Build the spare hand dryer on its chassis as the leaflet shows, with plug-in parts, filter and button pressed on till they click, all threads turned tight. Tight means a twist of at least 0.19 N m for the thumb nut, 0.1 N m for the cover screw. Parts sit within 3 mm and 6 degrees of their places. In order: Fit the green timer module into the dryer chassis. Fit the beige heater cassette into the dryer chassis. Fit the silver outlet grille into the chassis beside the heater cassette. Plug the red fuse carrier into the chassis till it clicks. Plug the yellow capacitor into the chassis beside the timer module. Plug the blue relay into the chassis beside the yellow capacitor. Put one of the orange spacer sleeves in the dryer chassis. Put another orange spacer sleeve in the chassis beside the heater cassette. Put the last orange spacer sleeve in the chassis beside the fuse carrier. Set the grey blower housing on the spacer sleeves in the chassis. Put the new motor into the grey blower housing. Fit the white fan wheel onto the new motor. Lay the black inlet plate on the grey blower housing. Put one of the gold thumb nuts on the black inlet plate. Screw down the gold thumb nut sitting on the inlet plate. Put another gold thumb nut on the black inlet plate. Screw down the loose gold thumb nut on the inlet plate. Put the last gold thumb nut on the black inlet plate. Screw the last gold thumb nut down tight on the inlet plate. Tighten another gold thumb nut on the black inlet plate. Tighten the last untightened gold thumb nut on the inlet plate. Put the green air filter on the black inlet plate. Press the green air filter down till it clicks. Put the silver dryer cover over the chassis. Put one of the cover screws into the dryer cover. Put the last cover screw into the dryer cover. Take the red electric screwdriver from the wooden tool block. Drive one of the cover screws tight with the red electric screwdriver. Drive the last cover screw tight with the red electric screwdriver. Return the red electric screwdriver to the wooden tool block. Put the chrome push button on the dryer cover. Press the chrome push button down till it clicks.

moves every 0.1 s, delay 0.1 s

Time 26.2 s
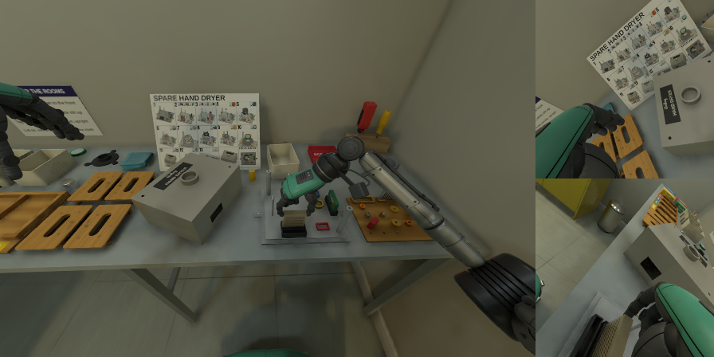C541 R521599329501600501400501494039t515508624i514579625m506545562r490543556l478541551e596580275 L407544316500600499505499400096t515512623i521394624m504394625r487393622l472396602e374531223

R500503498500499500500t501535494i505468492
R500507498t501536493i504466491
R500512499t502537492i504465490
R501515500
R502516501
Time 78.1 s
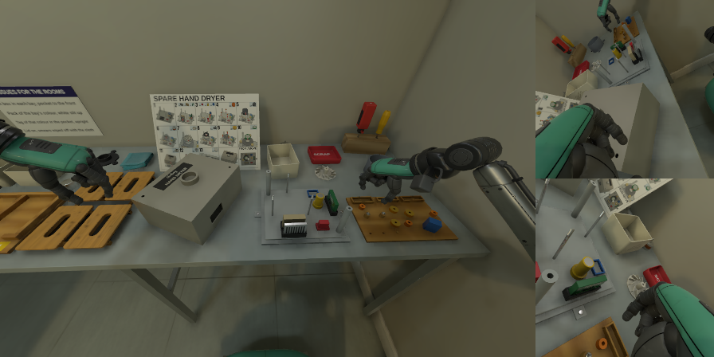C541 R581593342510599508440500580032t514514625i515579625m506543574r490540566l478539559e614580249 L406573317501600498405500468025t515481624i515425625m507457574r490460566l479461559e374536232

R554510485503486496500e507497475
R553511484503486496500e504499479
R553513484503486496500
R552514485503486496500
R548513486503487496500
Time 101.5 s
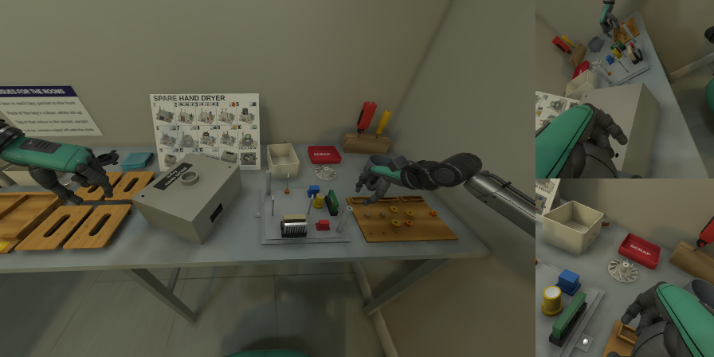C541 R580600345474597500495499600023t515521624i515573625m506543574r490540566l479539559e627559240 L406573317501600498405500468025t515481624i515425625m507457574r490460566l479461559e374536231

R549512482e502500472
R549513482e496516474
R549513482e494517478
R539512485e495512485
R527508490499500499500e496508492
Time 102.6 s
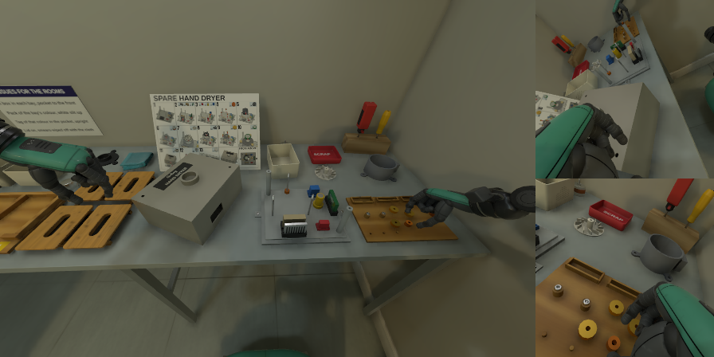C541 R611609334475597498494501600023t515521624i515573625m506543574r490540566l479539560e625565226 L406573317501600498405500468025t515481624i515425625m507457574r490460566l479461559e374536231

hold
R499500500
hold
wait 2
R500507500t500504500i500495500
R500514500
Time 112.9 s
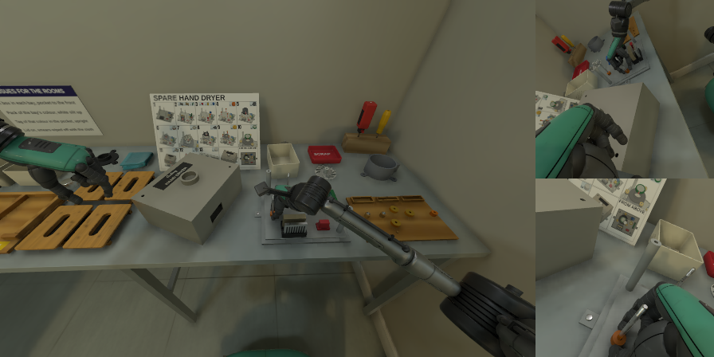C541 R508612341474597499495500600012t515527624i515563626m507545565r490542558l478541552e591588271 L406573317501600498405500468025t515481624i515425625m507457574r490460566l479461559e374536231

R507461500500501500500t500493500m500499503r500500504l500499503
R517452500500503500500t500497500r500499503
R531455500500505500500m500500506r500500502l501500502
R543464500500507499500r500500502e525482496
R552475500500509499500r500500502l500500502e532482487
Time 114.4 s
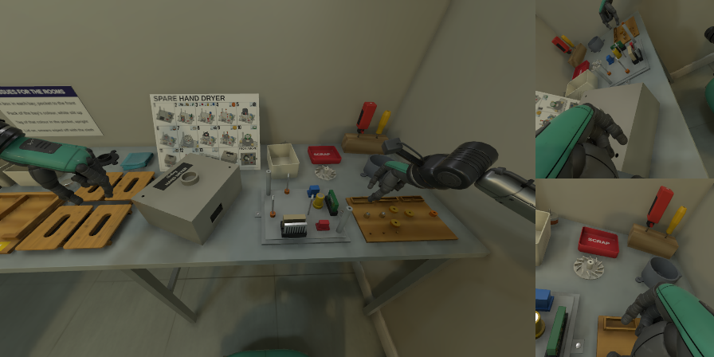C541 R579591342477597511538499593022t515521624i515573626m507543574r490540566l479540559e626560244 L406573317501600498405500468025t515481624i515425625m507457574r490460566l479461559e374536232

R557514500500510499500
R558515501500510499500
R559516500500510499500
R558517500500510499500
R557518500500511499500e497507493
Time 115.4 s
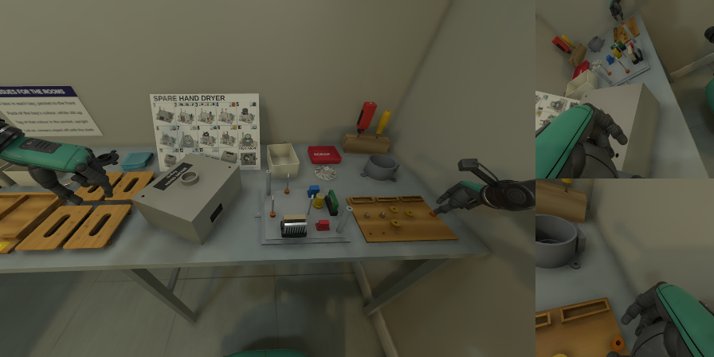C541 R636607343481597517567500575022t515521624i515573626m507543574r490540566l479540559e626564230 L406573317501600498405500468025t515481624i515425625m507457574r490460566l479461559e374536231

hold
R500500500
hold
R500501500t499503500i500496500
R498508500t499505500i500494500
R496516501t500505500i500494500
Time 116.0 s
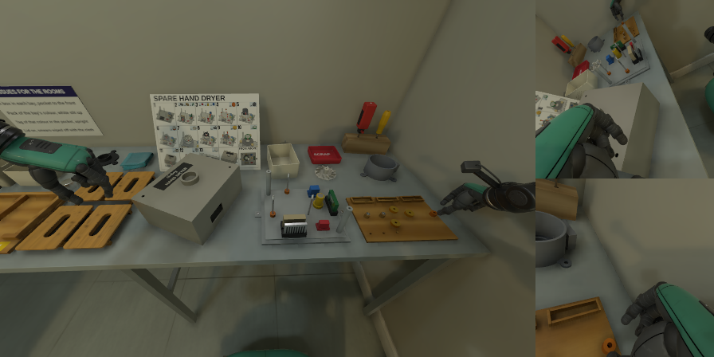C541 R639608343483597517568499574021t515521624i515572626m507543574r490540566l479540559e626565230 L406573317501600498405500468025t515481624i515425625m507457574r490460566l479461559e374536232

R496517501500500501500t500505500i500493500
R498513501t500504500i500493500
R499507500t500504500i501493500
Rt500504500i501493500
Rt500505500i501493500
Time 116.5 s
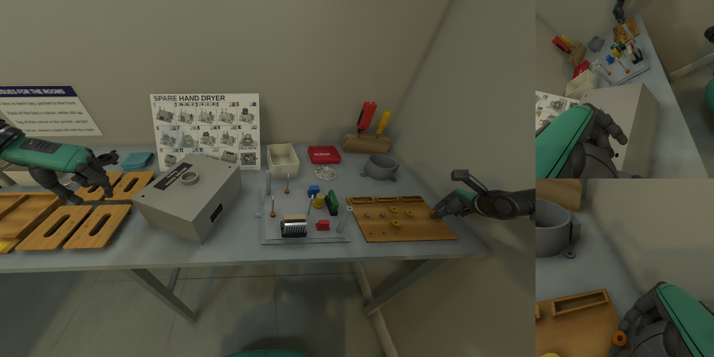C541 R637615343482597517568499574009t515528625i515562626m507543574r490540566l479540559e625567231 L406573317501600498405500468025t515481624i515425625m507457574r490460566l479461559e374536231

Rt500501500i500497500
Rt501506498i501493497r500500499
Rt501512496i502488495m500500497r500500497l500500498
Rt502516495i503485494
Ri502487495m500500497r500500497l501500497
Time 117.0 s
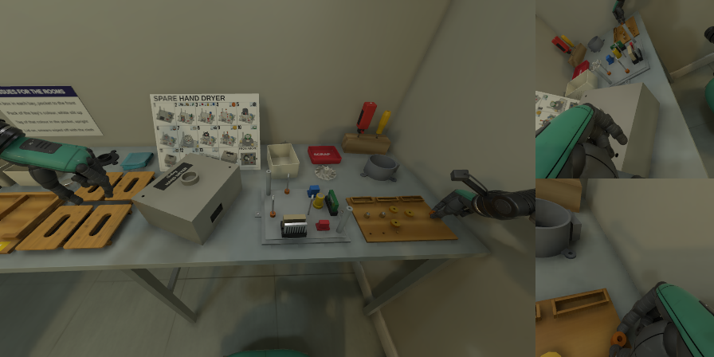C541 R637615343482597517568500574006t515530624i516557625m507543573r490540565l479540559e625567231 L407573317501600498405500468025t515481624i515425625m507457574r490460566l479461559e374536232

Rm500500497r500500497
Rm500500497l501501498
Rm500500497r500500497l500500498
hold
Rm500500497r500501497l500500498
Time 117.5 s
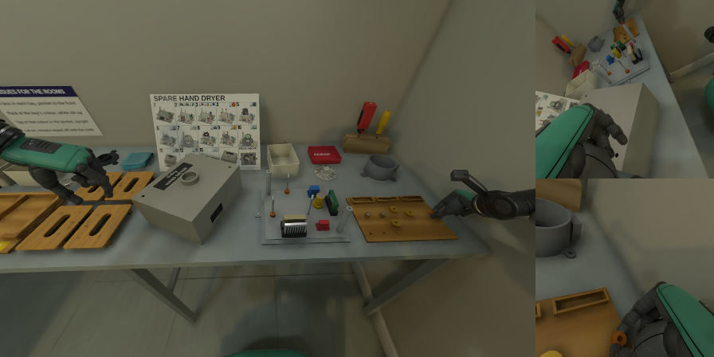C541 R637615343482597517568500574005t515531624i516557625m507544568r490540560l479540555e625567231 L406573317501600498405500468025t515481624i515425625m507457574r490460566l479461559e374536232

hold
R499499500500499500500m500500497r500501498l500501498
R493492500500495500500
R484483500500490500500t502513496i502489496m500501498r500501498l500501498
R469477500500482500500t501508498i501493498
R456476500500474500500t501507498i501494498r500502499
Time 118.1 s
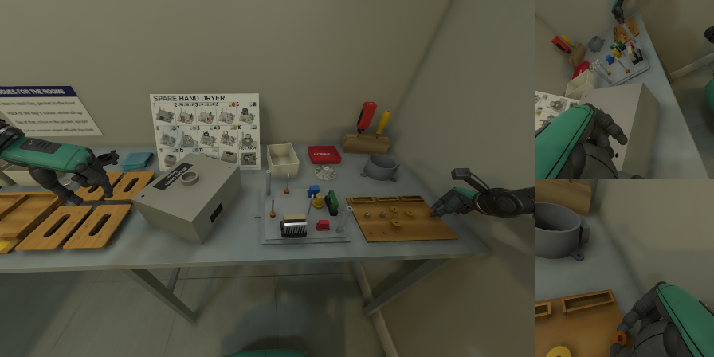C541 R632610343480597515559500580005t515531624i516558625m507544564r490541557l478541551e625565230 L406573317501600498405500468025t515481624i515425625m507457574r490460566l479461559e374536231

R449477501500470500500i501493498m500500501r500501500l500500501
R447479501499468501500t501509498i501491497l500500501e506484509
R445481501499467501500t502510498i502490497m499500500e507480513
R445482502500468501500t502512497i502488496l500500499
R447485501500470501500t502513496i502487495
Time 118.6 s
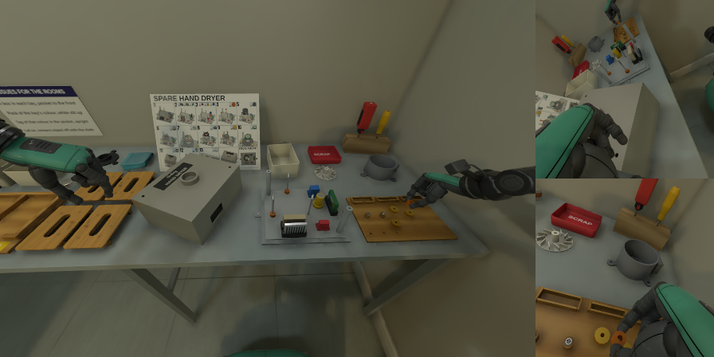C541 R608600343476597503513501599006t515531624i516558626m507545564r490543557l478541552e628558233 L406573317501600498405500468025t515481624i515425625m507457574r490460566l479461559e374536232

R452486501500472501500t502514496i502486495m500500499r499501499e501488522
R453487501500471501500e493512526
R449486501500470501500e486529532
R445486502500468501500t502512497i502488496
R443488501500467501500t502511497i502490496
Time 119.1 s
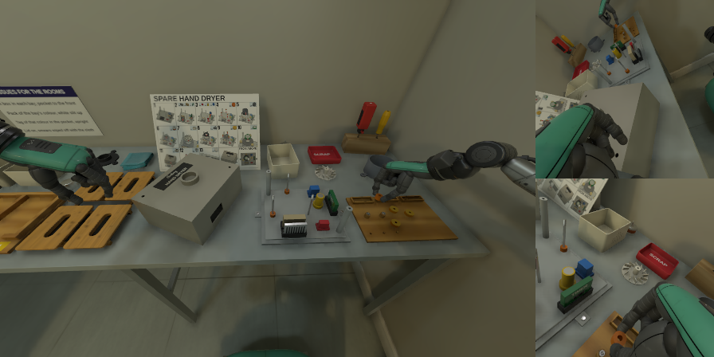C541 R581593342478597489459501591005t515531624i516558625m506545563r489543556l478541551e626559246 L406573317501600498405500468025t515481624i515425625m507457574r490460566l479461559e374536232

R442488501500467501500t501506498i501494498
R442489500500467500500m500500501r500499501l501500501
R443491500501467500500
R444494500500468501500m500500502
R451499500500472501500t501508499i501493498r500500501l501500501
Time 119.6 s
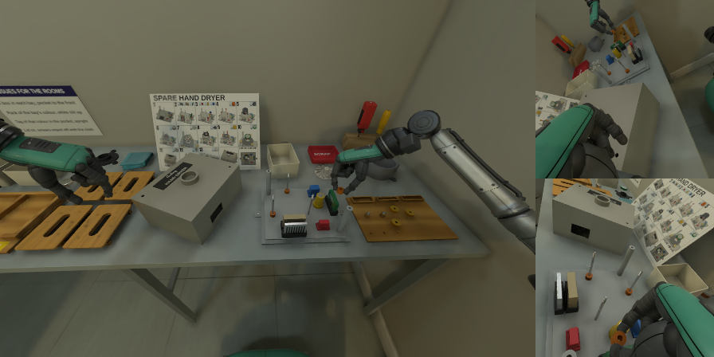C541 R550587342489597478414501551006t515530624i516558625m506545564r490543557l478541551e609569271 L406573317501600498405500468025t515481624i515425625m507457574r490460566l479461559e374536231

R465505500500480500500t501509498i501491497
R480507500500489500500t502510498i502490497m500500499r500500499l500501500
Rt502512497i502488496
Rt501507498i501493498l500500499
hold
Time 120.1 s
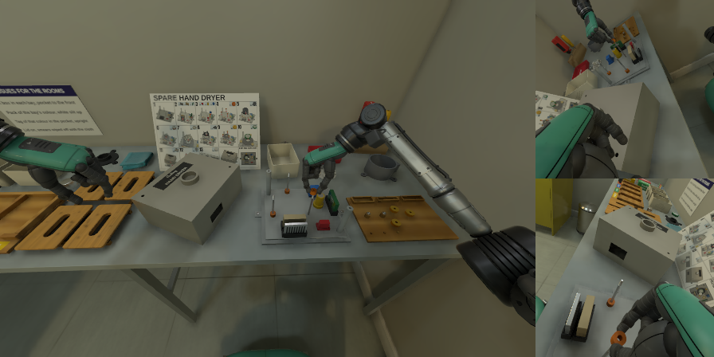C541 R534588342496597474402501520005t515531624i516558626m506545564r490542557l478542552e596571282 L407573317501600498405500468025t515481624i515425625m507457574r490460566l479461559e374536231

R500500500m500500501r500500501l501499501
hold
hold
R500500500
hold
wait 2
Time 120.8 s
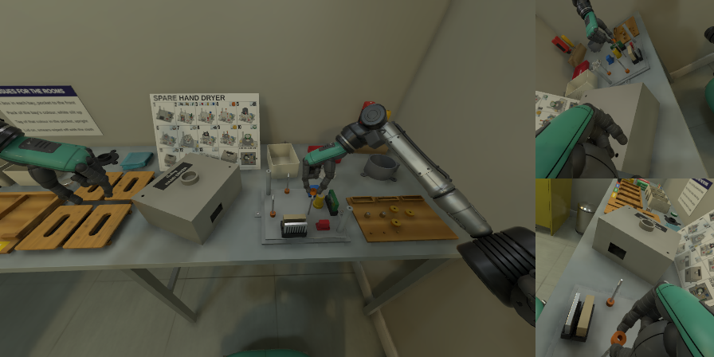C541 R534589342496597475402501521006t515531624i516558626m506545565r490542558l479541552e596571282 L406573317501600498405500468025t515481624i515425625m507457574r490460566l479461559e374536231

R501500501499499501500
R502501501499499502500
R501503501
R500505500
R500505499
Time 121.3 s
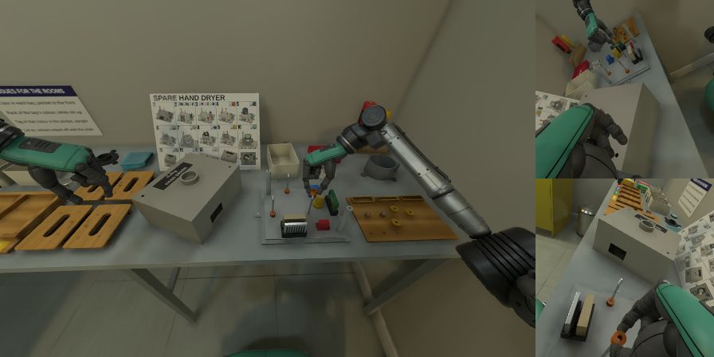C541 R535590342494596474402500520006t515531624i516558626m506545565r490542558l479541552e596571282 L406573317501600498405500468025t515481624i515425625m507457574r490460566l479461559e374536231

R500505499
R500505500
R500504500
hold
hold
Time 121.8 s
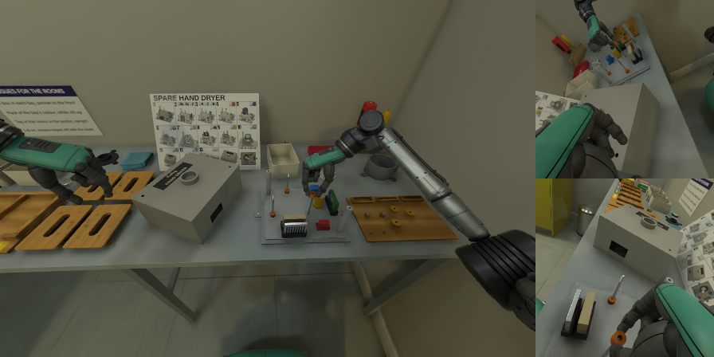C541 R534592342494596474402500520006t515531624i516558626m506545565r490542558l479541552e596572282 L406573317501600498405500468025t515481624i515425625m507457574r490460566l479461559e374536231

hold
R500505500
R500512500
R500523500
R500532500
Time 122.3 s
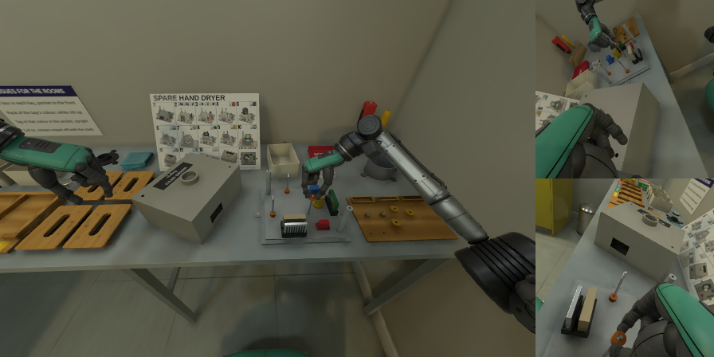C541 R535596342494596474402500520006t515531624i516558626m506545565r490542558l479541552e596573281 L407573317501600498405500468025t515481624i515425625m507457574r490460566l479461559e374536231

R500535500
R500532500
R500525500
R500517499
R500508500
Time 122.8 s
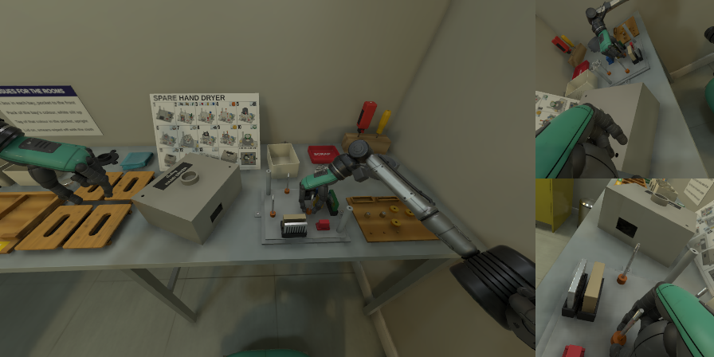C541 R535612342494596473402500520006t515531624i516558626m506545565r490542558l479541552e595578278 L406573317501600498405500468025t515481624i515425625m507457574r490460566l479461559e374536231

R500502500
Rt502507499
hold
Rt501505499i500494498
R500501500t500502499i500498499
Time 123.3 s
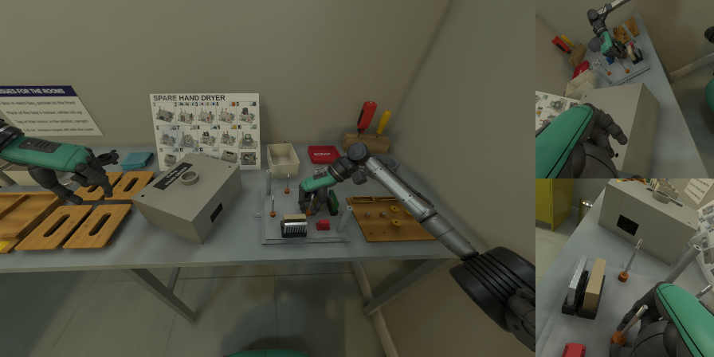C541 R535613342494596474402500520006t516531624i516558626m506545565r490542558l479541552e595579277 L406573317501600498405500468025t515481624i515425625m507457574r490460566l479461559e374536231

Rt499500500i500501500
Rt499499500i500501500
R500501500t500498500i500502500
Rt500497500i500502500
R500499500t500493500i500507500m500500501r500499501l500500501
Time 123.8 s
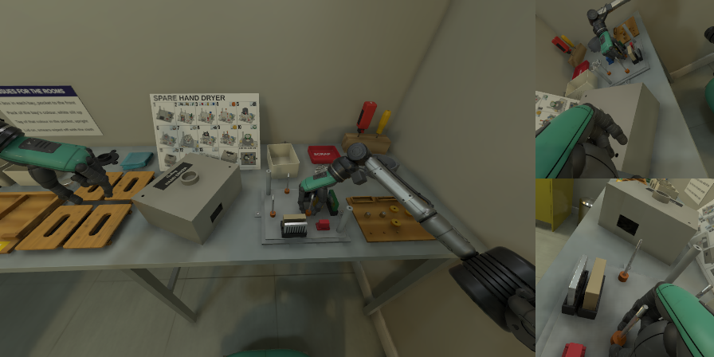C541 R535613342494596474402500520008t516529624i516560626m506545565r490542558l479541552e595579278 L407573317501600498405500468025t515481624i515425625m507457574r490460566l479461559e374536232

R500490499t499491500i499508500m500500502r500500503l500500503
R500477500m500497505r500500504l500499503
R500461500t500499500m500498505r500500504l500500503
R501450500t500503500m500500503r500500503l500500502e505482510
R506445502500502500500t500504500m500500502l500500502
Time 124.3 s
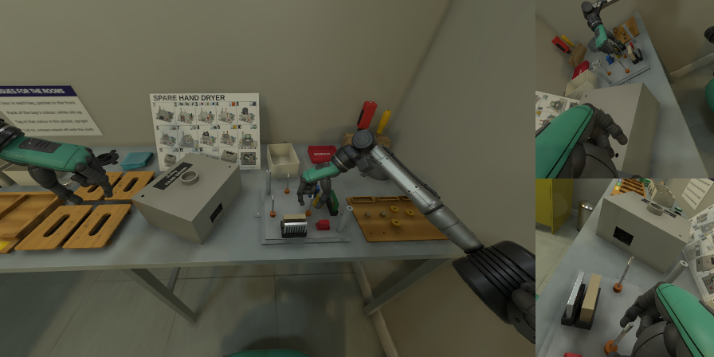C541 R534601342494596474402500520019t515522624i515568626m506542570r490542562l478541556e596576279 L406573317501600498405500468025t515481624i515425625m507457574r490460566l479461559e374536231

R513447505500505500500m500500502r500500502
R527458511500511500500m500500502l500500501
R541471517501516499500m500500502l501500501
R550484520501519499500m500500502r500499501
R553494522502520499500m500501502
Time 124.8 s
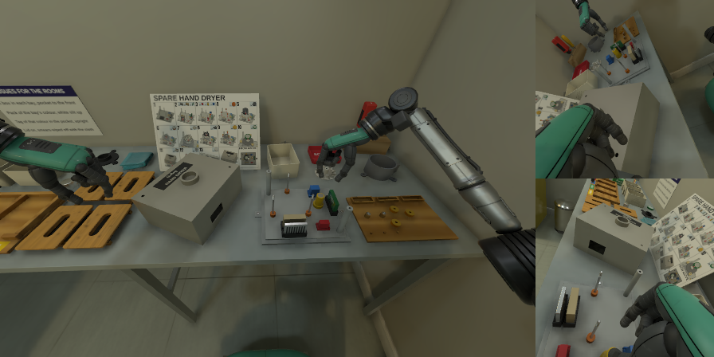C541 R548579348490597477408500538016t515525624i515569626m507543572r490542564l478540558e601567281 L407573317501600498405500468025t515481624i515425625m507457574r490460566l479461559e374536231

R553502522502520499500r500499501l500499501
R553506522502520499500r500499501
R552509522501521498500
R552512522501521498500
R551514521502520498500
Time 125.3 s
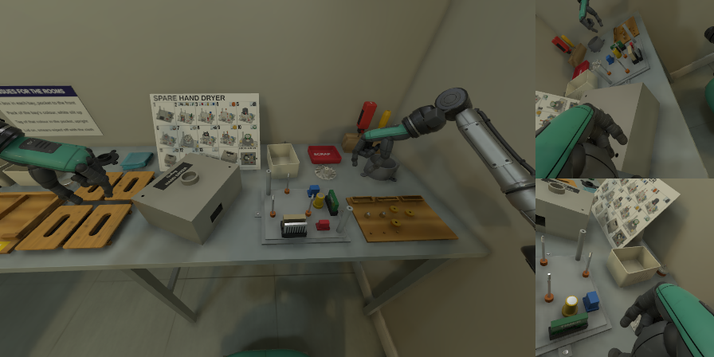C541 R576581360484597484429500570016t515525624i515569626m507543574r490540566l478539559e609563275 L406573317501600498405500468025t515481624i515425625m507457574r490460566l479461559e374536231

R551515521502520497500
R551516521501520497500
R551517521501520498500
R549518521501519498500
R545518520501518497500
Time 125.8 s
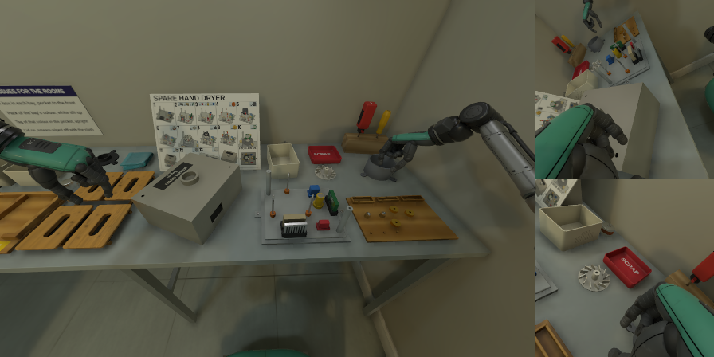C541 R606591373482598492462500592016t515525624i515569626m507543574r490540566l478539559e611561275 L406573317501600498405500468025t515481624i515425625m507457574r490460566l479461559e374536231

R535515516501514497500
R523511511501509498500
R511505505501505498500
R503501502
hold
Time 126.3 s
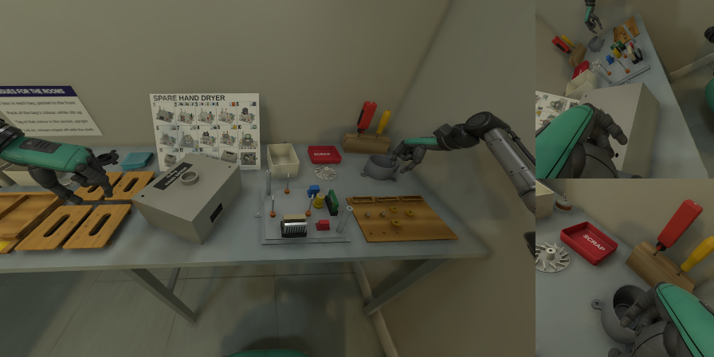C541 R617596378484599496476500597016t515525624i515569626m507543574r490540566l478539559e609559278 L406573317501600498405500468025t515481624i515425625m507457574r490460566l479461559e374536231

hold
hold
B505500500
B514499500
B523499500
B529499501
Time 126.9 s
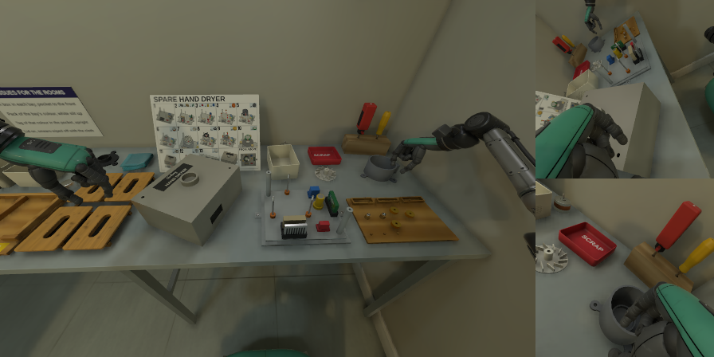C541 R617595378485599496476500597016t515525624i515569626m507543574r490540566l478539559e609560279 L407573317501600499405500468025t515481624i515425625m507457574r490460566l479461559e374536233

B532499501
B531498501
B526499500
B518499500
B509500500
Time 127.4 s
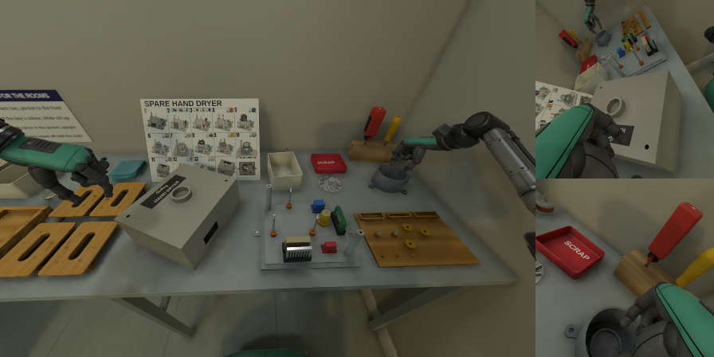C541 R617596378484599496476501597016t515525624i515569626m507543574r490540566l478539559e609559277 L406573317501600498405500468025t515481624i515425625m507457574r490460566l479461559e374536231

hold
hold
hold
hold
hold
